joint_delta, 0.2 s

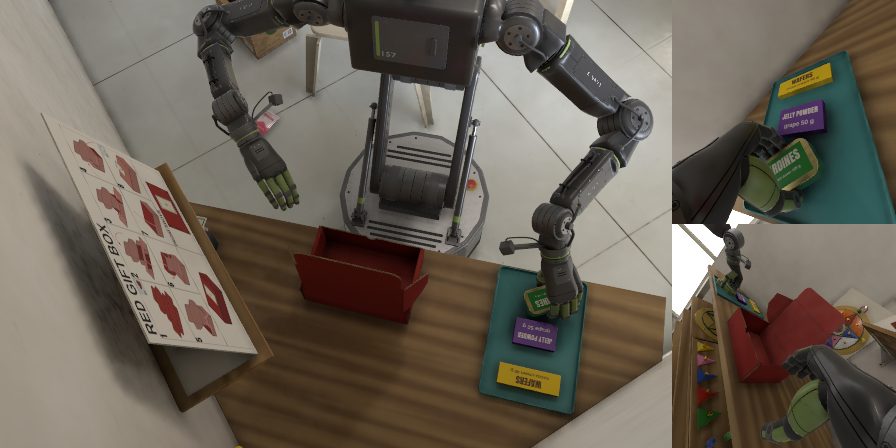R joints -6 62 2 127 82 -45 -26, 408 -228 978, 33 24 -91, 56 73 39, 79, tips 15 0 125, 21 94 125, 4 94 126, -12 95 121, -28 95 107. L joints 23 57 -30 104 28 -74 61, 492 400 862, 0 0 -100, -87 -50 0, 54, tips 16 -11 124, 21 -80 125, 4 -81 125, -13 -81 122, -27 -90 109. Torso joints 451. Base. Camera 1005 185 2315, -37 -19 -91, -25 96 -9

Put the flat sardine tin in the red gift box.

R499500501500500500500499t500500500i500500500m500499500r500500500l500500500 L516511511521520472494486t500491500i500505500m500502499r500501500l500500500 B500500500
